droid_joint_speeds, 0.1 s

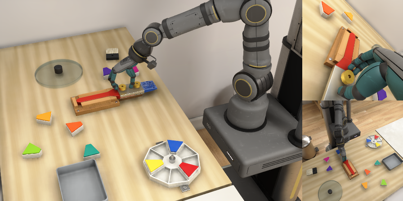R joints 67 1 39 117 13 28 -20, 451 -176 49, -1 0 -100, 95 -31 -1, 37, tips 13 15 104, 18 64 105, 3 64 106. Torso joints 348. Base. Camera 733 853 843, -27 -73 -63, -94 35 0

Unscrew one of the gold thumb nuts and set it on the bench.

[-0.29, 0.11, 0.15, -0.09, -1.96, 0.53, 3.06, 0.54, 0.000, 0.000, 0.000, 0.000, 0.000, 0.000, 0.000, 0.000, 0.000, 0.000, 0.000, 0.000, 0.00]
